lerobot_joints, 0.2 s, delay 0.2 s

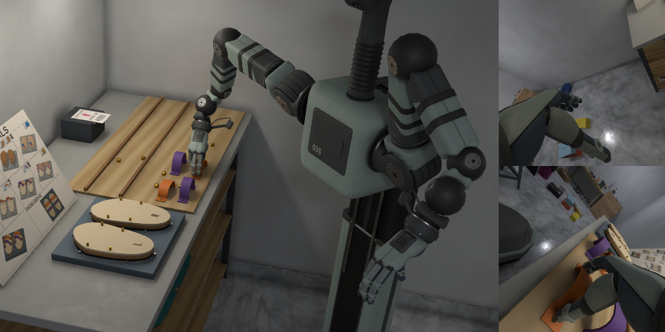R joints 147 72 -74 87 -56 -35 -108, 167 -538 24, 1 0 -100, 69 72 1, 71, tips 13 -4 105, 20 79 105, 5 79 105, -8 34 52. L joints 159 1 -75 134 -57 -13 -44, 327 415 297, -1 -1 -100, -100 -1 1, 81, tips 13 10 103, 18 -89 104, 3 -90 105, -11 -90 102. Torso joints 764. Base. Camera 1121 1049 1051, -52 -71 -48, -83 54 9
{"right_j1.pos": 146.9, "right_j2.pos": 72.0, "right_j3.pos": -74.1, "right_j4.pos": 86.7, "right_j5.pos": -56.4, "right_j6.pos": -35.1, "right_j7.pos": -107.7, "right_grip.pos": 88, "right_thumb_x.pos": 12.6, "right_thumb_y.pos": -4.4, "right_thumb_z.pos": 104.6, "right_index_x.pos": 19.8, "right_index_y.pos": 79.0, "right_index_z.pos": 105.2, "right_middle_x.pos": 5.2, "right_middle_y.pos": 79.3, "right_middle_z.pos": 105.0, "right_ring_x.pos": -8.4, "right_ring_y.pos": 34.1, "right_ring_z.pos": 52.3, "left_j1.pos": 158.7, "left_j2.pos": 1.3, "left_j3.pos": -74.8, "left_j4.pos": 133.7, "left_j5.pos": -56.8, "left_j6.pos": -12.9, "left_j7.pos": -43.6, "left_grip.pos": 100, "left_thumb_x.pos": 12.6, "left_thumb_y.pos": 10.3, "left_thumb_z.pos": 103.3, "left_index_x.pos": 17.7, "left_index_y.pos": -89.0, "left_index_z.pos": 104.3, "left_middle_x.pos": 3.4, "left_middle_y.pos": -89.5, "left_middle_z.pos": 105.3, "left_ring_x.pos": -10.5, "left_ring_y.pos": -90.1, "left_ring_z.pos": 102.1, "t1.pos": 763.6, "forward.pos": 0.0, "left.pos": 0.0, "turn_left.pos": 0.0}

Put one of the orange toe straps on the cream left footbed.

{"right_j1.pos": 147.1, "right_j2.pos": 70.7, "right_j3.pos": -75.3, "right_j4.pos": 87.7, "right_j5.pos": -57.7, "right_j6.pos": -35.0, "right_j7.pos": -107.1, "right_grip.pos": 70, "right_thumb_x.pos": 12.8, "right_thumb_y.pos": 6.9, "right_thumb_z.pos": 106.2, "right_index_x.pos": 19.1, "right_index_y.pos": 72.2, "right_index_z.pos": 106.0, "right_middle_x.pos": 5.2, "right_middle_y.pos": 74.1, "right_middle_z.pos": 104.9, "right_ring_x.pos": -8.4, "right_ring_y.pos": 34.1, "right_ring_z.pos": 50.1, "left_j1.pos": 158.7, "left_j2.pos": 1.4, "left_j3.pos": -74.8, "left_j4.pos": 133.7, "left_j5.pos": -56.8, "left_j6.pos": -12.9, "left_j7.pos": -43.6, "left_grip.pos": 100, "left_thumb_x.pos": 12.6, "left_thumb_y.pos": 10.3, "left_thumb_z.pos": 103.3, "left_index_x.pos": 17.7, "left_index_y.pos": -89.0, "left_index_z.pos": 104.3, "left_middle_x.pos": 3.4, "left_middle_y.pos": -89.5, "left_middle_z.pos": 105.3, "left_ring_x.pos": -10.6, "left_ring_y.pos": -90.1, "left_ring_z.pos": 102.1, "t1.pos": 763.7, "forward.pos": 0.0, "left.pos": 0.1, "turn_left.pos": 0.0}
